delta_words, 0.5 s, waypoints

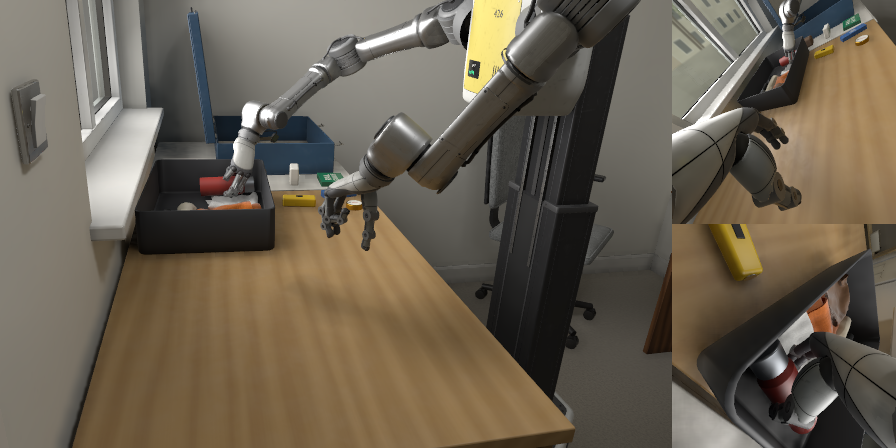R -299 510 1594, -55 80 22, 18 38 -91, 47, tips 13 19 134, 25 81 135, 7 83 135, -12 47 60. L 46 399 972, 0 100 0, 74 0 -67, 69, tips 12 -8 134, 26 -93 135, 7 -94 136, -11 -44 71. Base. Camera 551, 2 36 93, 100 -5 0

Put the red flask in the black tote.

R right 1 down 4 tipaway 0 close 15t504540487i498480495m499477493r500500500 L right 0 open 1t501500500i500500500m500500500r500500500 B500500500
